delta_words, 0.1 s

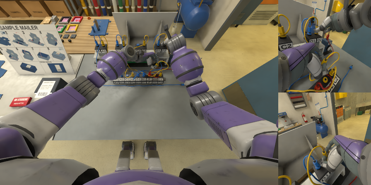R 164 395 572, -42 68 61, 81 -2 58, 2, tips 18 35 107, 19 58 108, 7 45 62, -11 44 56. L 120 465 430, 65 69 -33, -46 0 -89, 1, tips 17 -36 107, 19 -58 109, 6 -45 63, -10 -43 55. Base. Head 0 63. Camera 560, 0 89 45, 100 0 0

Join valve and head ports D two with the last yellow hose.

R left 2 down 7 near 1 tipaway 0 close 2t503526482i505477482m500500500r500500500 L down 3 near 5 tipnear 1 tipright 1 close 1t502493497i501508495m500500500r500501501 E500499
